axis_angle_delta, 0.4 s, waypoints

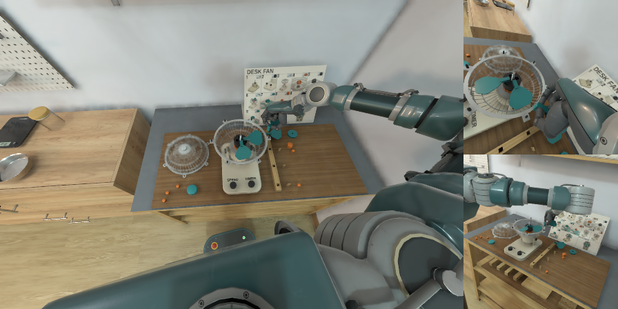R 485 -269 223, -12 19 -97, 83 55 0, 1, tips 18 34 106, 19 56 109, 7 45 63, -10 43 56, -22 42 51. Base. Head -14 60. Camera 117 -21 725, 48 -11 -87, -23 -97 0

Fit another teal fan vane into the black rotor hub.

position: 0.0 2.8 0.5; rotation: -0.01 -0.01 1.00 26.1; gripper: 0.0; thumb: 0.1 0.7 -0.3; index: 0.1 -0.8 -0.5; middle: 0.0 0.0 0.0; ring: 0.0 0.0 0.0; little: 0.1 -0.1 0.0
